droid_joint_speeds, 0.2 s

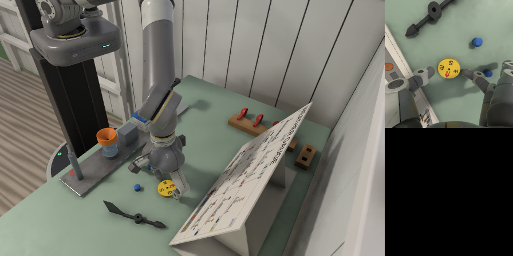R joints -26 66 -51 81 39 67 127, 717 -52 27, 6 0 -100, -100 5 -6, 64, tips 0 -45 171, 30 120 161, 0 42 172, -30 125 157. Torso joints 759. Base. Camera 1083 -320 665, -53 51 -68, 67 74 4

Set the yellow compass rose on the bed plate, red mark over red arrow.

[0.03, 0.08, 0.05, -0.03, 0.07, -0.07, 0.01, 0.59, 0.000, 0.016, -0.012, 0.000, 0.012, -0.013, 0.000, -0.021, -0.030, 0.000, 0.000, 0.000, 0.000, 0.000, 0.000, 0.00]
